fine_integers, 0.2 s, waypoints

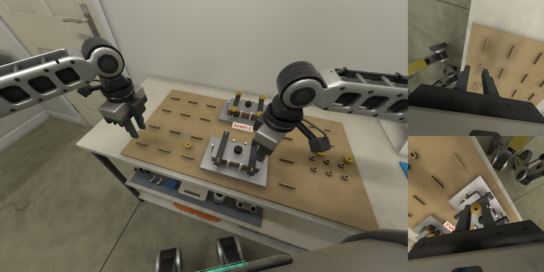R 320 -211 121, 0 0 -100, -62 79 0, 23. L 456 131 133, 0 0 -100, 89 -47 0, 28. Base. Head -10 50. Camera 116 -13 474, 63 -11 -76, -17 -99 0
31999,-21093,12100,-10226,29696,-75,2318,45560,13052,13330,-26852,-16216,11,2807,0,0,0,-1688,8711

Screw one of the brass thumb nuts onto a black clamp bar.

30193,-18655,11600,-12930,28701,-7,7,45532,12996,13338,-26855,-16216,10,2807,-3,-5,0,-1688,8708
